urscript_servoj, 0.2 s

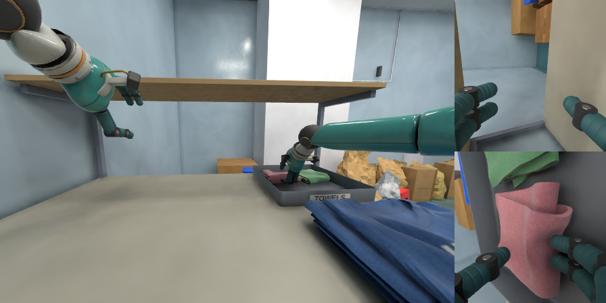R joints 78 50 -51 61 45 -46 -142, 783 -309 48, 72 -3 -70, -69 4 -72, 42, tips 0 -30 145, 12 29 147, -12 29 147. L joints 60 46 -18 131 18 -91 48, 585 183 264, 91 -6 -40, -40 3 -92, 70, tips 0 44 145, 12 -43 147, -12 -43 146. Torso joints 423. Base. Head -6 9. Camera 194 -9 235, 98 -10 -15, -10 -99 0
servoj([1.3527, 0.8653, -0.8903, 1.0596, 0.7902, -0.8028, -2.4735]) # right
rq_move(171) # right
set_thumb([0.000, -0.030, 0.145]) # right
set_index([0.012, 0.029, 0.147]) # right
set_middle([-0.012, 0.029, 0.147]) # right
servoj([1.0428, 0.8056, -0.3156, 2.2913, 0.3177, -1.5957, 0.8297]) # left
rq_move(114) # left
set_thumb([0.000, 0.044, 0.145]) # left
set_index([0.012, -0.043, 0.147]) # left
set_middle([-0.012, -0.043, 0.146]) # left
set_torso([0.423])
set_base([0.000, 0.000, 0.0000])
set_head([-0.1011, 0.1499])

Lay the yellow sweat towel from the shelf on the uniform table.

servoj([1.3236, 0.9046, -0.8837, 1.1483, 0.7669, -0.8294, -2.4258]) # right
rq_move(170) # right
